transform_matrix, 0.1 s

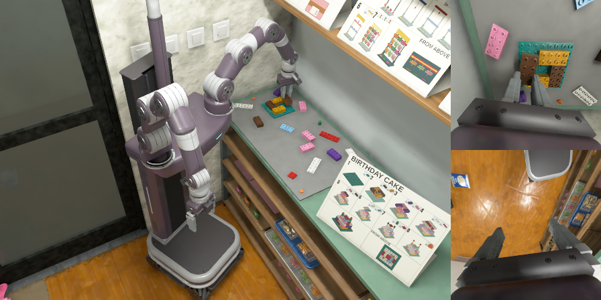R 326 -253 965, 0 0 -100, 0 100 0, 94. L 138 635 899, 0 1 -100, -56 -83 -1, 24. Base. Camera 977 -924 2231, -44 56 -70, 79 61 -2
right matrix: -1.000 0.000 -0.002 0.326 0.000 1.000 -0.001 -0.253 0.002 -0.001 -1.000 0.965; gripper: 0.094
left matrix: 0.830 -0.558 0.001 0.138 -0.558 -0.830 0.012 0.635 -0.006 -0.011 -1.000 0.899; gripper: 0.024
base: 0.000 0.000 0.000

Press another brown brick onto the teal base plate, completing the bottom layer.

right matrix: -1.000 0.000 -0.001 0.326 0.000 1.000 0.001 -0.253 0.001 0.001 -1.000 0.965
left matrix: 0.898 -0.439 -0.002 0.139 -0.439 -0.898 0.010 0.625 -0.006 -0.008 -1.000 0.897; gripper: 0.015
